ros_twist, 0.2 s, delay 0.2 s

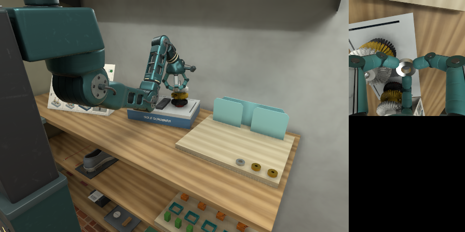R 616 79 993, 1 -3 -100, -92 39 -2, 28, tips 0 -23 135, 18 10 135, -20 12 135. Base. Camera -215 -488 1366, 73 51 -45, 57 -82 0

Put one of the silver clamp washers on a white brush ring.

twist: {linear: {x: 0.021, y: 0.223, z: 0.068}, angular: {x: 0.00, y: 0.03, z: 0.50}}
gripper: {position: 0.013}
thumb: {thumb_x: 0.000, thumb_y: 0.000, thumb_z: 0.000}
index: {index_x: 0.000, index_y: 0.000, index_z: 0.000}
middle: {middle_x: 0.000, middle_y: 0.000, middle_z: 0.000}
cmd_vel: {linear: {x: 0.000, y: 0.000}, angular: {z: 0.00}}
